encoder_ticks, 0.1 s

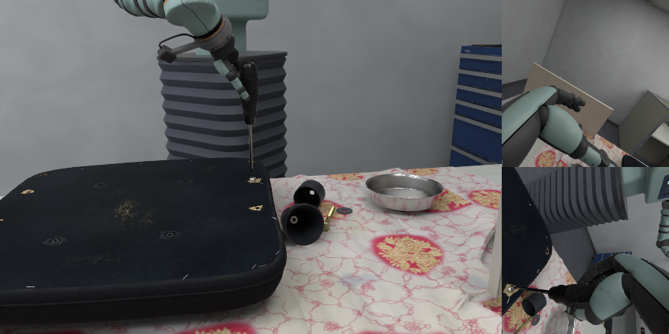R joints 36 61 -25 49 151 -120 -107, 459 -460 245, 40 26 -88, -55 83 0, 26, tips 13 20 104, 18 58 105, 3 59 105. L joints 65 50 -35 86 -91 50 -137, 576 72 577, -12 -95 -30, -99 12 2, 81, tips 13 10 103, 18 -89 104, 3 -89 105. Torso joints 375. Camera 983 -1083 354, -61 73 -29, 77 63 -4
2463,2743,1769,2604,3771,679,832,26,13,20,104,18,58,105,3,59,105,2786,2620,1649,3030,1016,2612,486,81,13,10,103,18,-89,104,3,-89,105,375

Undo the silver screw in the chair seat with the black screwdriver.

2287,2794,1887,2837,3637,991,958,11,16,44,96,17,43,100,4,50,102,2785,2620,1649,3030,1017,2612,485,81,13,10,103,18,-89,104,3,-89,105,375
